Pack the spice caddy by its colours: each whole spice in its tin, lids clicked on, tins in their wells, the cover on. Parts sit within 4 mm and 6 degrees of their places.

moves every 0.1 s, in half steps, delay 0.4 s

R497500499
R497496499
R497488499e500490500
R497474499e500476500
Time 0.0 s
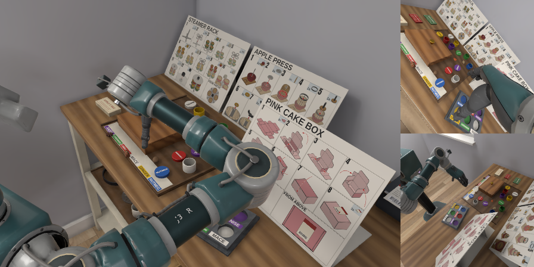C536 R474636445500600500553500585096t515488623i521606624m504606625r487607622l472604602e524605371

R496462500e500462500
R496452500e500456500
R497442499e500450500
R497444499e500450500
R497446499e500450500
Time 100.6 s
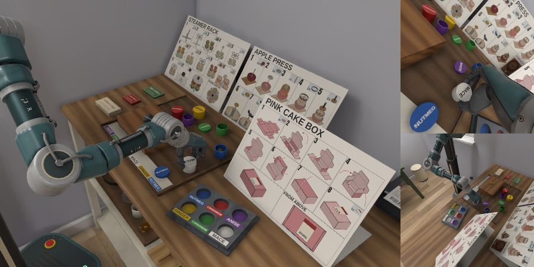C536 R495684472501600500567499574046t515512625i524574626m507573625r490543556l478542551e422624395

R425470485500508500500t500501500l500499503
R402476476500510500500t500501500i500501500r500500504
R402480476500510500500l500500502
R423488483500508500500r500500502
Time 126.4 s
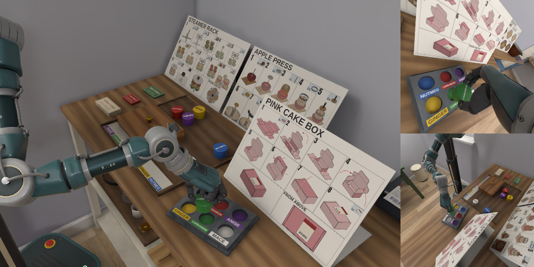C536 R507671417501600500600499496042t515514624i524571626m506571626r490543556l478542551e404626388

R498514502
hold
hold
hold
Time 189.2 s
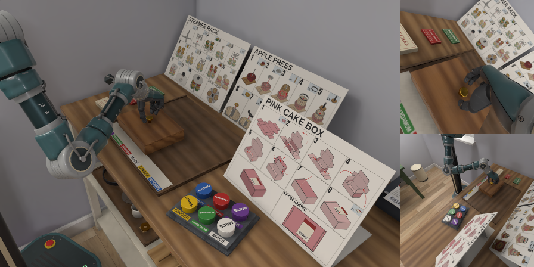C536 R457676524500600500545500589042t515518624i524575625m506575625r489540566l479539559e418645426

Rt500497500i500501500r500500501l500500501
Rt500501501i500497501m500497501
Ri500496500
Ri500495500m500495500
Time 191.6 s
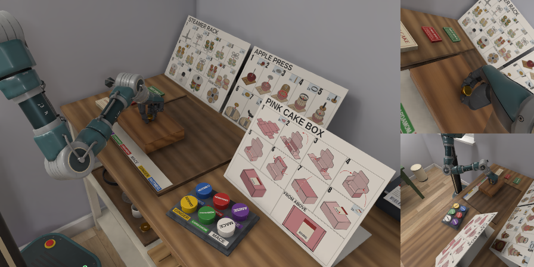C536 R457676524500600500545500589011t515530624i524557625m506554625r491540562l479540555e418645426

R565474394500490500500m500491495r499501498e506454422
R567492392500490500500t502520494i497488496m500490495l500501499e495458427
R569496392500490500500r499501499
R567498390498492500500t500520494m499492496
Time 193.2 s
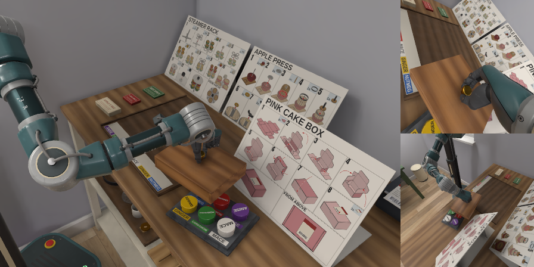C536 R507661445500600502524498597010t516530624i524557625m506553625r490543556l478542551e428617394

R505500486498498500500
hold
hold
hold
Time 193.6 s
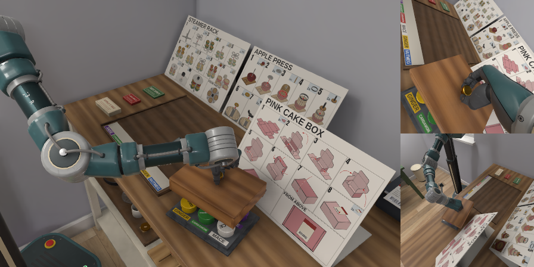C536 R517664430500600502520498598010t515530624i524557625m506553625r490543556l478542551e434614396

R496498502
hold
R496498504
hold
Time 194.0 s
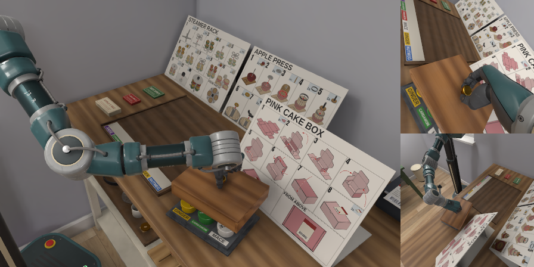C536 R517664429500600501519499598010t516530624i524557625m506553625r490543556l478542551e435613396

hold
hold
R491500491t500520493m499492496
R484506482500502498500
R478516476
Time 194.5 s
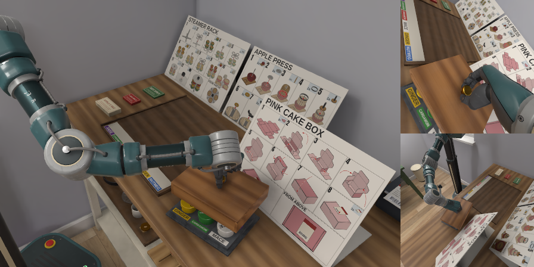C536 R517664429500600501519499598010t515530624i524557625m506553625r490543556l478542551e435614396

R478524478498502498500
R485528487
R492532495
R498530500
R498524502
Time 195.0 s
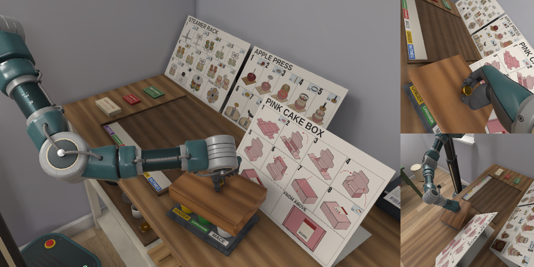C536 R515666426501600501520499598010t514530624i524557625m506554625r490543556l478542551e432615395

R498512502
hold
hold
Ri498487495
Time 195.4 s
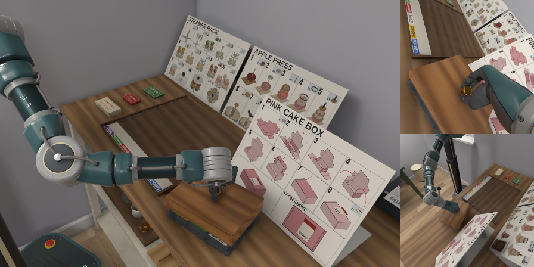C536 R513673424501600500521500598010t514530624i523557625m506554625r490543556l478542551e430617395

hold
hold
hold
R498494500t504519494
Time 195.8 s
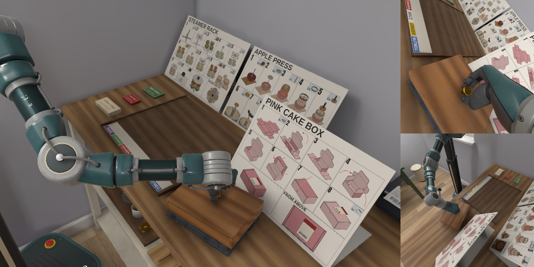C536 R513675424501600500521500598010t514530624i524557625m506554625r490543556l478542551e430618396

hold
hold
hold
R496498502500504498500
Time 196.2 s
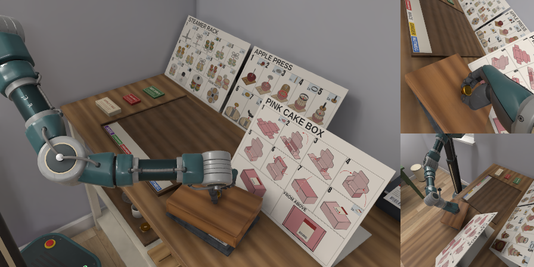C536 R513675424501600500521500598009t513531623i525556625m506553625r490543556l478542551e430618396

R494498499500510498500
R492498497502512498500
R494496499502512496500t504519494i496487494
R494498499
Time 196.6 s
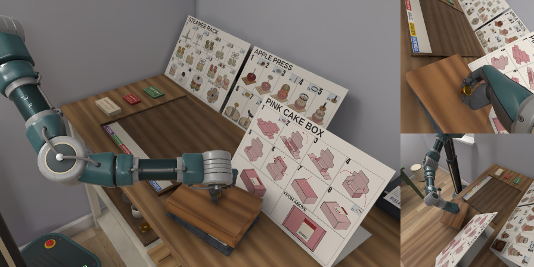C536 R514675424501600500521500598009t514530624i525556625m506553625r490543556l478542551e430618396

hold
hold
hold
Ri497486495m500494497
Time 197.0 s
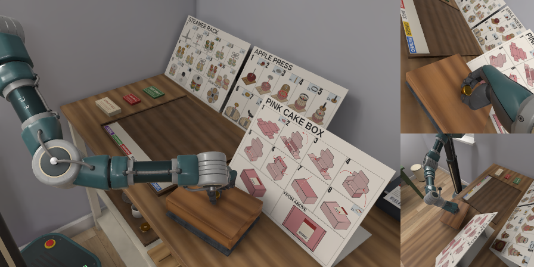C536 R513675424503600501528498596009t514530624i525556625m506553625r490543556l478542551e426620394

R498496502
hold
hold
hold
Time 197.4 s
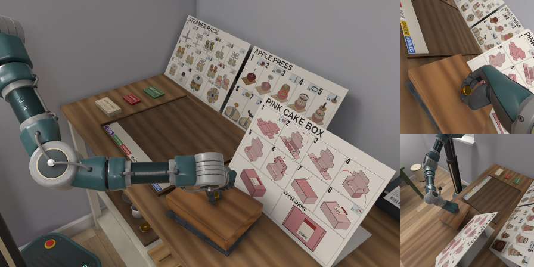C536 R513675424504600501529498596009t515530624i524556625m506553625r490543556l478542551e426620394

hold
R498498500
R496500500500498500500
R496500498
R496500498498496500500
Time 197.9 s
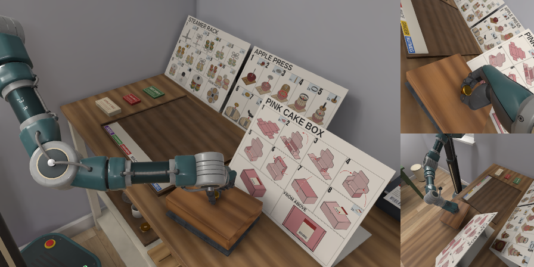C536 R513675424504600501528498596009t515530624i525556625m506553626r490543556l478542551e426620394

R496498498
R496500500
R496500500500498500500
Rt504520494i496486494
R498500502
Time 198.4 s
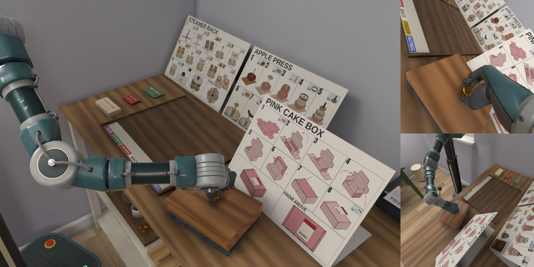C536 R513675423504600500527499596009t515530624i525556625m506553626r490543556l478542551e427620395

R498500502
R498502502
hold
R496500502
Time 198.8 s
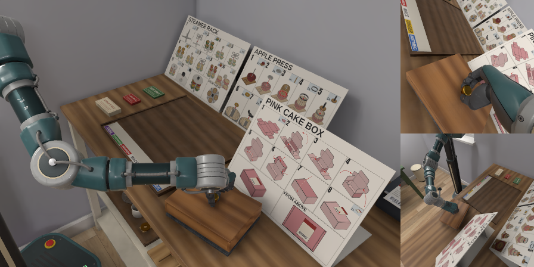C536 R512676423503600500526499597009t515530624i525556625m506553626r490543556l478542551e427620395

hold
hold
hold
R498502500
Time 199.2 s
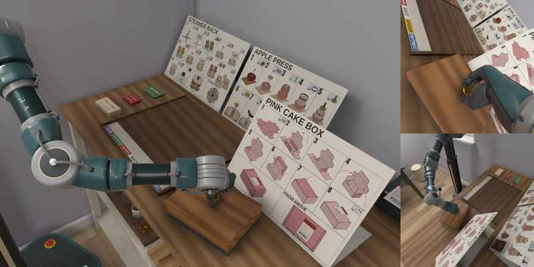C536 R512677423503600500526499597010t515530624i525556625m506553625r490543556l478542551e427620395

R498506500
R498508500
R498508502
hold
hold
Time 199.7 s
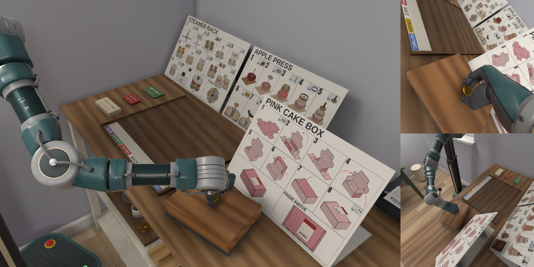C536 R512678423503600500526499597010t515530624i525556625m506553625r490543556l478542551e427620395

hold
R498500500t502510497i497492497m500497498
Rt500499500i500499500m500499500
R498498500i500501500m500501500
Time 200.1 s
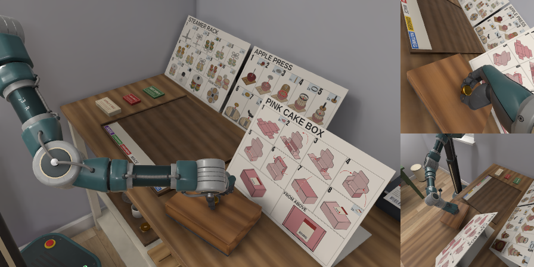C536 R512679423503600500526499597010t515530624i525556625m506553626r490543556l478542551e427621396

R498494500t500499500i500502500m500502500
R496482500t500498500i500502500m500503500
R494464503t500497500i500502500m500503500
R479434506t500492500i500510500m500513499r500498503l500499502
R463410510t500487500i500515500m500520499r500499503l500498505
R447400513t500487500i498516500m500520498r500498506l500499504e462482458
R445408513t500495500i498508500m500508500r500499504e463482464
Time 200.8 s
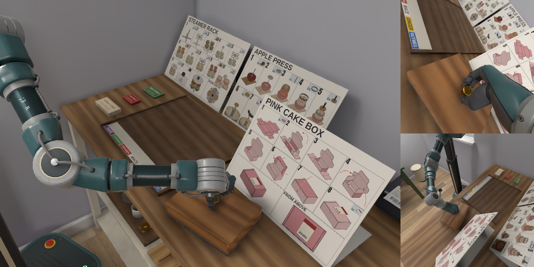C536 R512677422503600500526499597017t515526624i525559625m506557626r490543556l478542551e427620395

R455430510t500503500i499502500m500499500r500500502l501500502
R471454507t500506500i500499500r500500502
R485478505r500500502l500500502
Rt500502500r500500502l500500502
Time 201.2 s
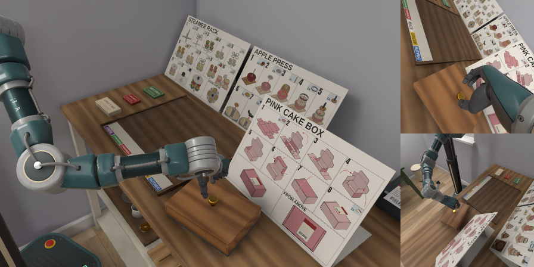C536 R505660424504600500526499597050t515512624i524576625m506578625r490541561l478540555e419617387

Rr500500502
hold
Rl501500501
Rr500499501
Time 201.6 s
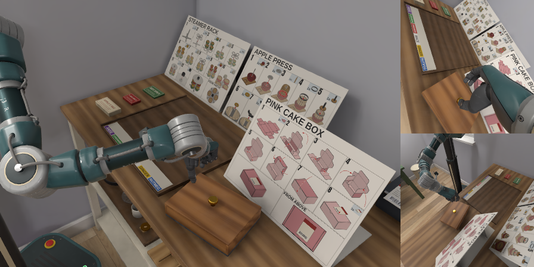C536 R500652425504600500526499597043t515518624i524576625m506575625r490541564l478540557e417616385

Rl500499501
R500500502
hold
hold
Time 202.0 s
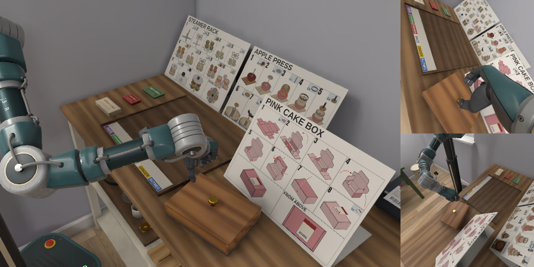C536 R500652425504600500526499597042t515518624i524576625m506575625r490541565l479540559e417616385

hold
Rl501500500
hold
hold
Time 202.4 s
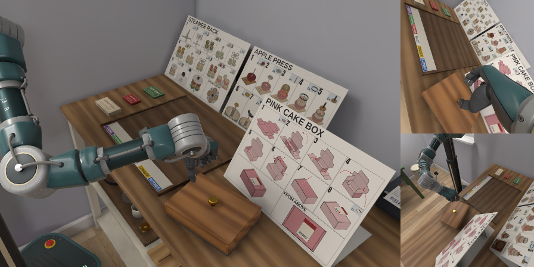C536 R500652425503600500526499597042t515518624i524576625m506575625r490540566l478539560e417616385

done
